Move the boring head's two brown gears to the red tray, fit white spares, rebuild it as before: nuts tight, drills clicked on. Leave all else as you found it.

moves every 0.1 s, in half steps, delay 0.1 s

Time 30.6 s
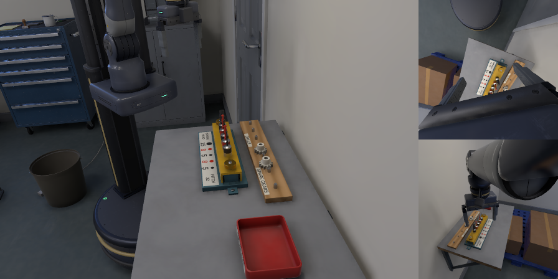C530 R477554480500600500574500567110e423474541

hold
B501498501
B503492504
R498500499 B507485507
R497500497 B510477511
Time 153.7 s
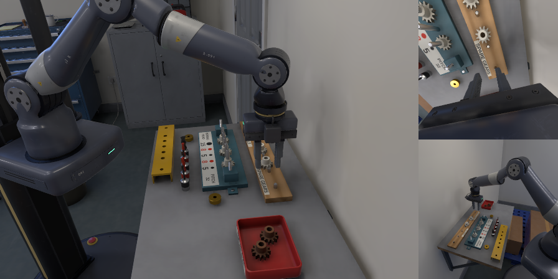C530 R530604405500600500600500505034e456509423

R506510573502496499500
R503510549502496499500
R500504523
R498500506500498500500
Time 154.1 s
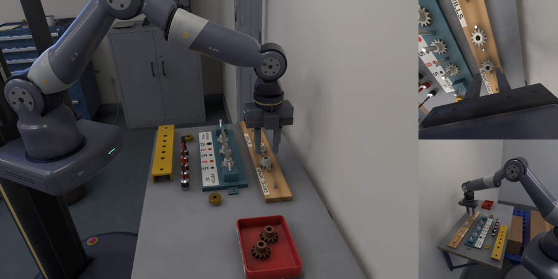C530 R532606420500600500600500508034e457509429

hold
hold
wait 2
R497498497
hold
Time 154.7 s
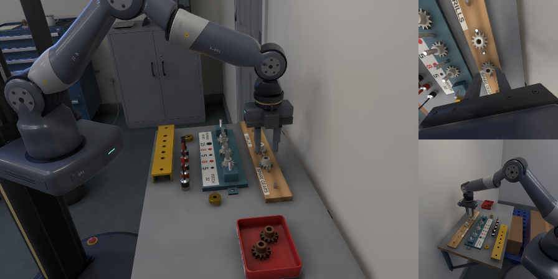C530 R532606420500600500600500508034e457509429

hold
hold
R496514499
R496530499
R496536499
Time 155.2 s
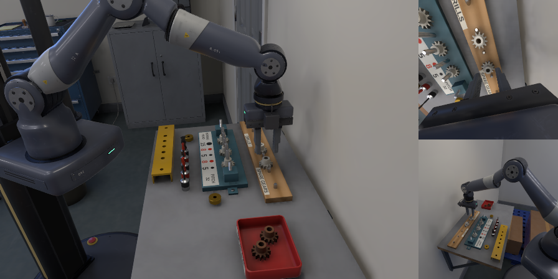C530 R531608419500600500600500508034e458510428

R498532499
R498520499
R498508499
hold
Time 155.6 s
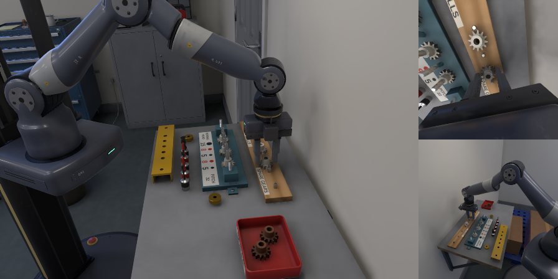C530 R531614419500600500600500508034e459513428

hold
R498498499500500500466
hold
R496498499
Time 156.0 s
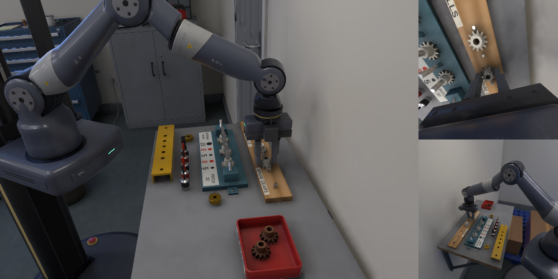C530 R531615419500600500600500508022e459513428

hold
hold
hold
R498494499
R496472501
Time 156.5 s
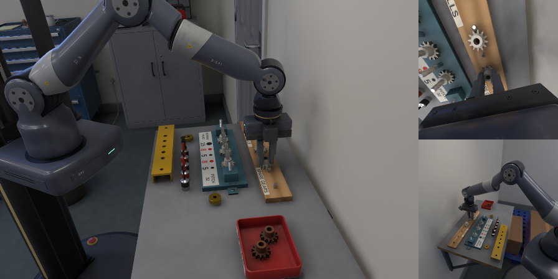C530 R531614419500600500600500508018e459513428

R489448503
R463434514500494500500
R435434525500486500500
R413452533500482500500
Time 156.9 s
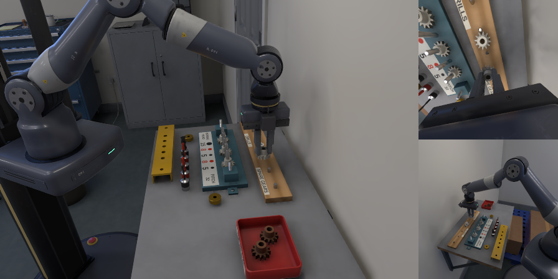C530 R526604422500600500599500511018e451501430

R405474535500480500500
R416494532502480501500
R439504524502484501500
R468506512
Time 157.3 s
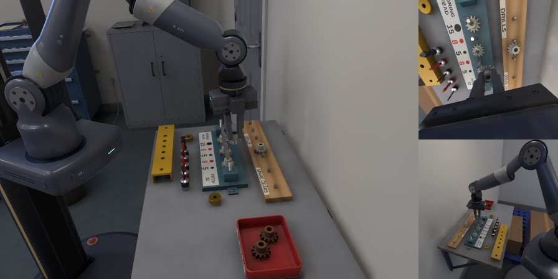C530 R508599429501600500597499526018e439491434

R489500503499498502500
hold
hold
hold
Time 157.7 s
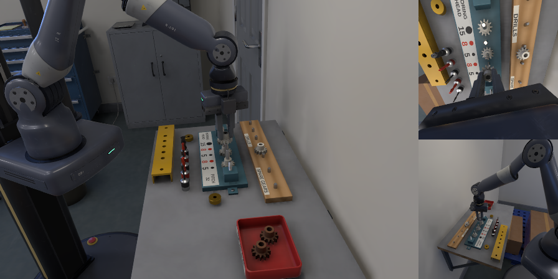C530 R506600430500600500596500528018e439490434

hold
R498500499501498498500
R498500501501496498500
R498502501
R498506499500498500500
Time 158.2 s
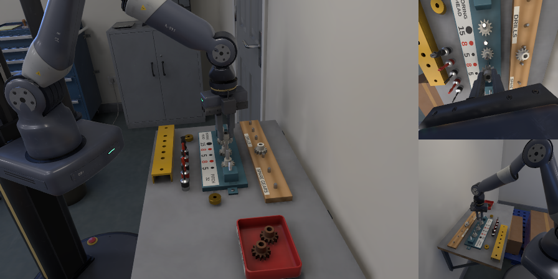C530 R506600430500600500596500529018e439490434

R498510499
R498510499
R498510499
R498510499
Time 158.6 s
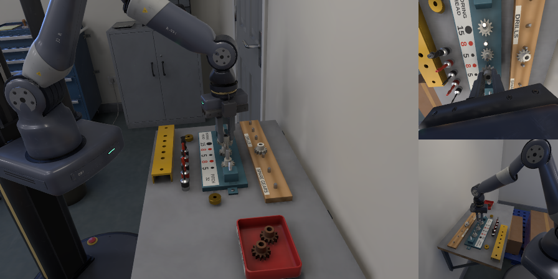C530 R506603430500600500595500530018e440491434

R498510499
R498510499
R498510499
R498508499
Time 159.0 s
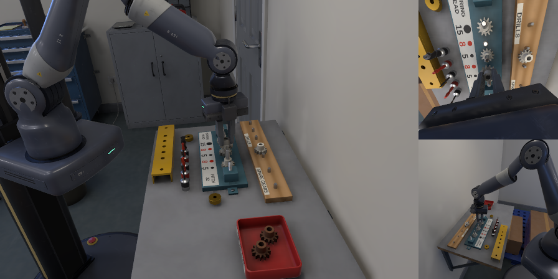C530 R506605430500600500595500530018e441492434

R498508499
R498510499
R498510499
R498510499
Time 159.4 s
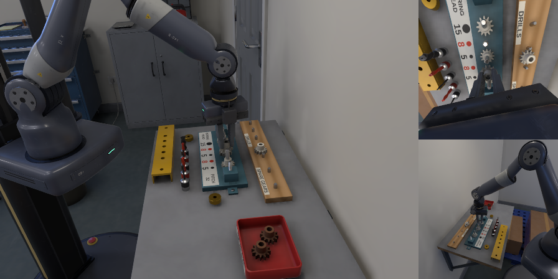C530 R506607430500600500595500530018e442493434

R498508499
R498508501
R498508499
R498510499
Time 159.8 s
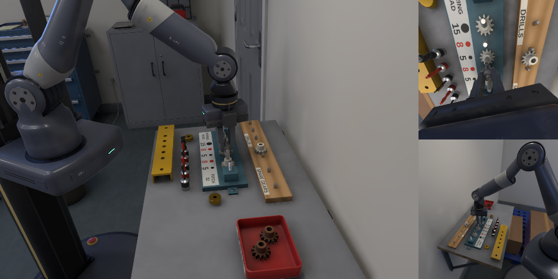C530 R506610430500600500595500530018e443494434

R498510499
R498510499
R498510499
R498510499
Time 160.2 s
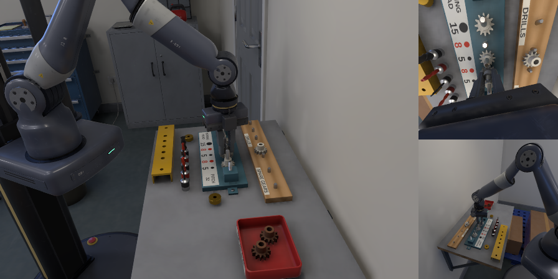C530 R506612430500600500595500530018e445495434

R498508499
R498508499
R498510499
R498510501
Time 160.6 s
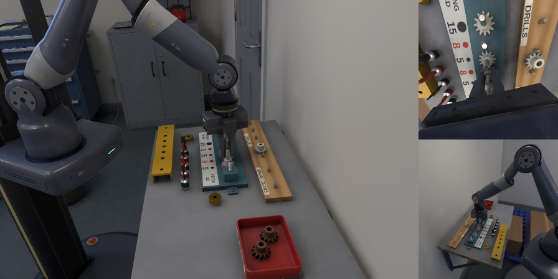C530 R506614430500600500595500530018e446496433

R498506501
R498502499
hold
hold
R498498499
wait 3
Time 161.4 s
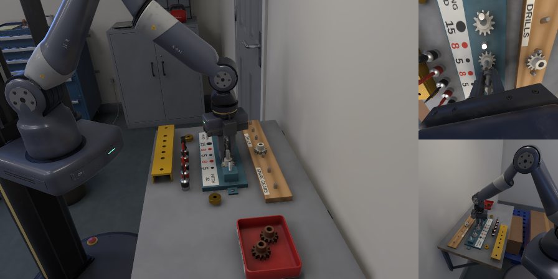C530 R506615430500600500595500530018e446497433

R498498499500500500516
hold
hold
hold
R498490499
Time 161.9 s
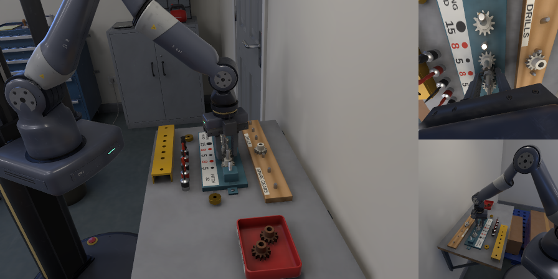C530 R506615430500600500595500530034e446497433

R498470499
R500446500
R508426502
R523426507500504500500
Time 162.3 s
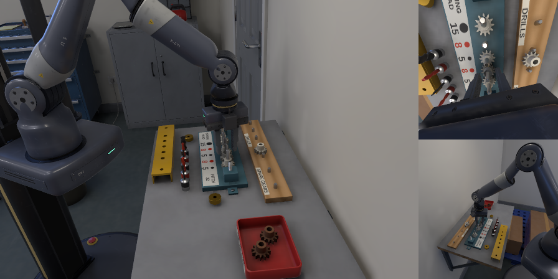C530 R506607430500600500595500530034e441492434

R550456514500514500500
R571488520500522500500
R583516524500522500500
R579530523500518500500
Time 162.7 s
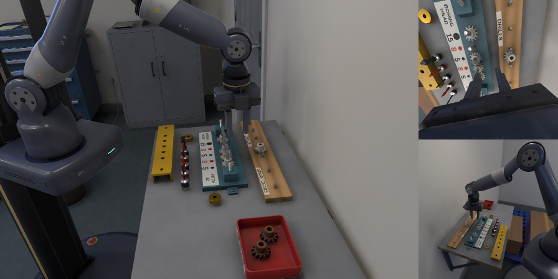C530 R518599434500600500598500519034e448499436

R558534517500516500500
R535526510501512498500
R513512504501506498500
hold
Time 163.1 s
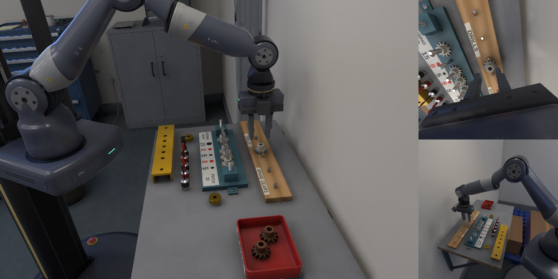C530 R530606437500600500600500508034e456507437

hold
hold
R498514499
R498530499
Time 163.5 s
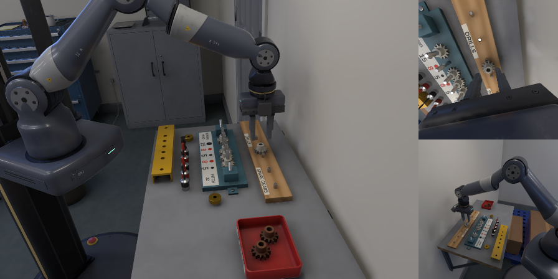C530 R530607437500600500600500508034e456508437

R496536499
R498530499
R496520499
R498508499
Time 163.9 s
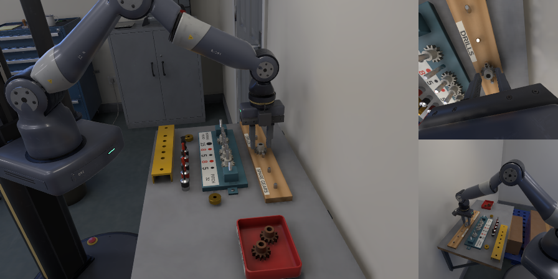C530 R530614437500600500600500508034e459511437

hold
hold
R496498499500500500466
hold
hold
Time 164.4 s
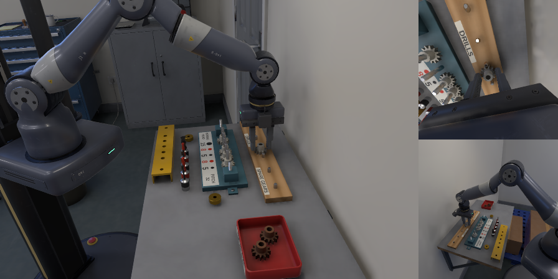C530 R530615437500600500600500508028e459511437

hold
hold
hold
R498494499
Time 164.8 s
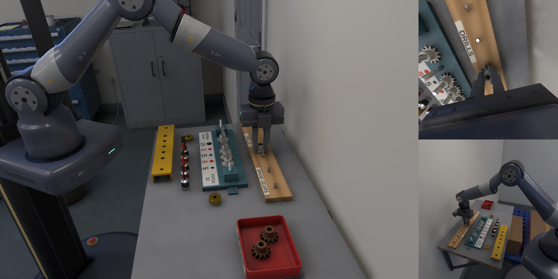C530 R530615437500600500600500508018e459511437

R498476499
R496456499
R482436503
R466424509
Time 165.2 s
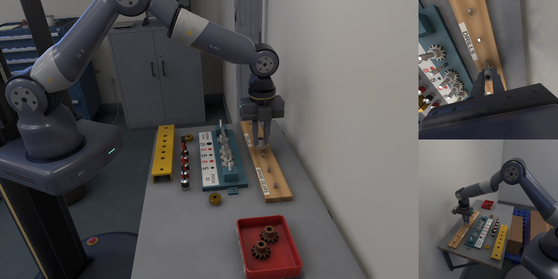C530 R529606437500600500600500508018e455506437

R443434519
R423458524
R413480527
R413496527
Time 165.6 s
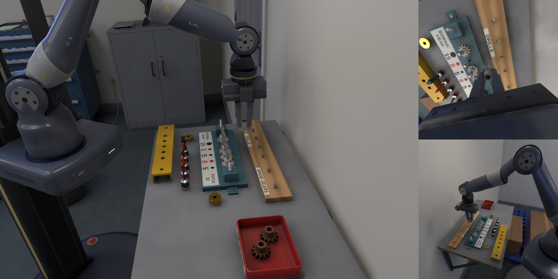C530 R514597442500600500600500508018e442493440

R434512521500502500500
R459520511
R480516505
hold
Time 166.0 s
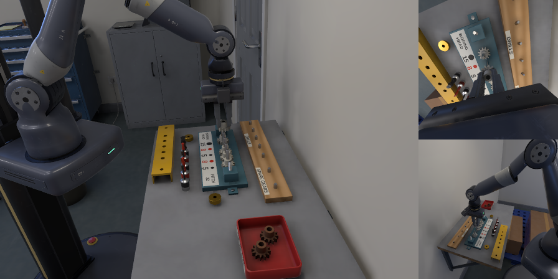C530 R504600446500600500600500507018e438489441

hold
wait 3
R498500501
R499502502
R499504502
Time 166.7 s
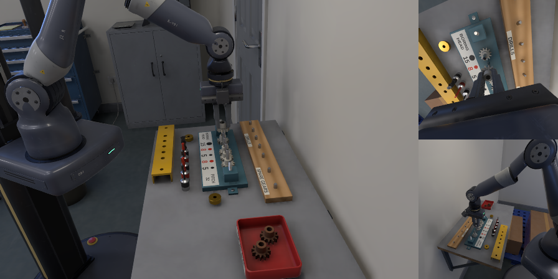C530 R504600446500600500600500507018e438490441

R498506499
R498508499
R499510498
R498510499
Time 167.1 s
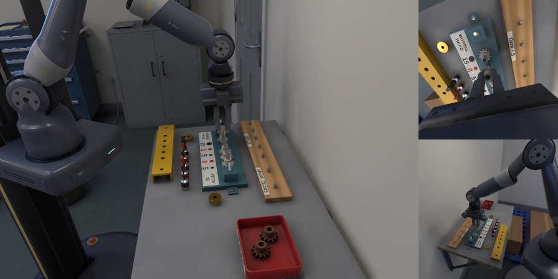C530 R505602446500600500600500507018e439490441

R496510499
R498510501
R498510501
R498510501
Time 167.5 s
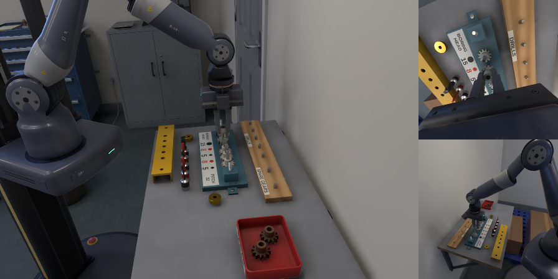C530 R504605446500600500600500507018e440491441

R498510501
R498510501
R498510501
R498510501
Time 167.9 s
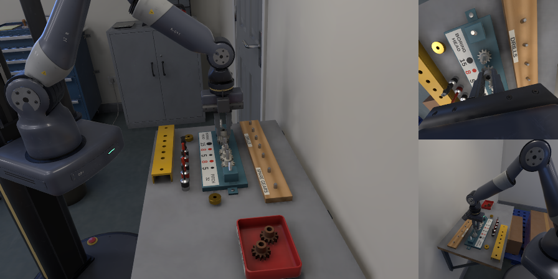C530 R505607446500600500600500507018e441492442

R498510501
R498512501
R498512501
R498510501
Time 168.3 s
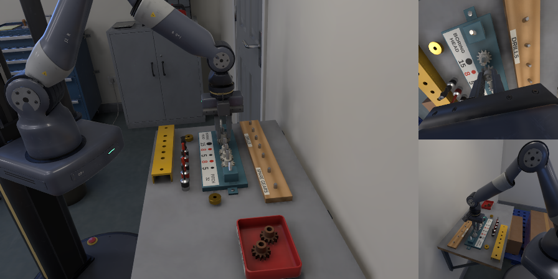C530 R505609446500600500600500507018e443493442

R498494499
hold
hold
hold
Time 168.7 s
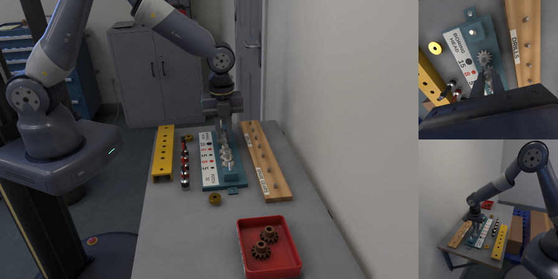C530 R505609446500600500600500507018e442493441

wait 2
R498498501
R498496501
hold
R498496499500502500500
R496498499
R496502499
R496508499
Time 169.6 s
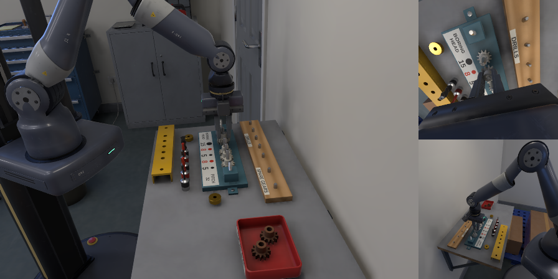C530 R504609446500600500600500506018e442493442

R498510499
R498510499
R498510499
R496510499
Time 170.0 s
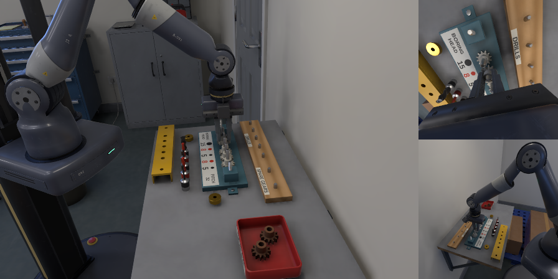C530 R504611446500600500600500506018e444494442

R498510499
R498510499
R498510499
R496508499
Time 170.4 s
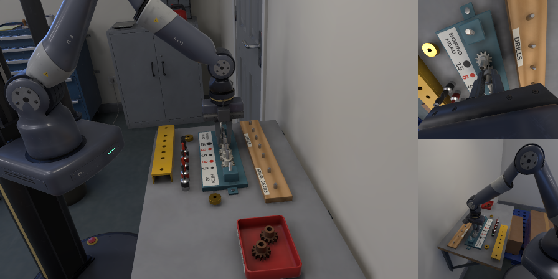C530 R505614446500600500600500506018e445495442

R496508499
R498508499
hold
R498498499
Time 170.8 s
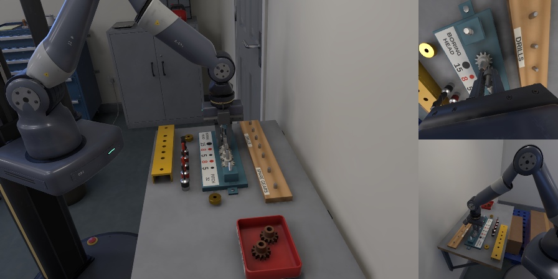C530 R504615446500600500600500506018e446496442

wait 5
R498498499500500500516
hold
hold
hold
